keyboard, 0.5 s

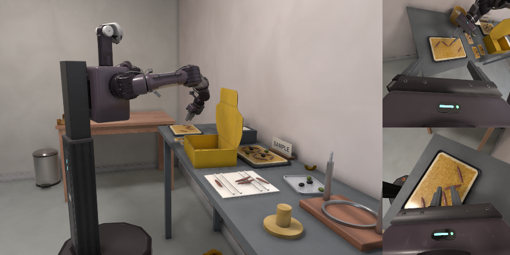R -14 312 1743, -44 79 42, 68 -1 73, 21. L -231 161 1862, 73 62 -29, -12 -31 -94, 110. Base. Camera 394, 0 21 98, 100 -1 0

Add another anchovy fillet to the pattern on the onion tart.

R> d22 r14 s118 i1 e18
